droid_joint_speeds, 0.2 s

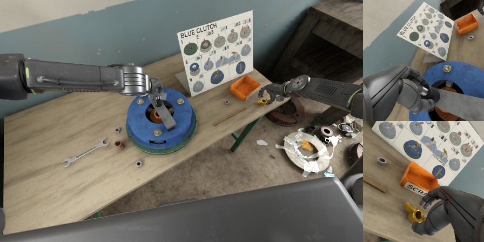R joints 69 64 -107 60 129 -21 -40, 548 -496 854, -1 1 -100, 98 18 0, 38, tips 13 14 104, 20 65 106, 5 64 105, -8 34 55, -17 33 50. L joints 96 27 -114 108 49 -53 78, 521 18 992, 0 0 -100, -93 37 0, 29, tips 12 -17 105, 20 -59 106, 5 -58 106, -8 -35 48, -18 -35 43. Torso joints 803. Base. Camera 123 -13 1458, 52 -8 -85, -16 -99 0

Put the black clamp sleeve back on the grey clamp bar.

[-0.14, -0.05, 0.12, -0.10, 0.08, 0.00, -0.13, 0.63, 0.000, 0.006, 0.000, 0.000, -0.012, 0.000, 0.000, -0.013, 0.000, 0.000, 0.000, 0.000, 0.000, 0.000, 0.000, 0.19, 0.08, 0.09, 0.08, 0.27, -0.06, -0.17, 0.59, 0.001, 0.012, 0.001, -0.001, -0.010, 0.000, 0.000, -0.011, 0.001, 0.000, 0.000, 0.000, 0.000, 0.000, 0.000, 0.000, 0.000, 0.000, 0.00]
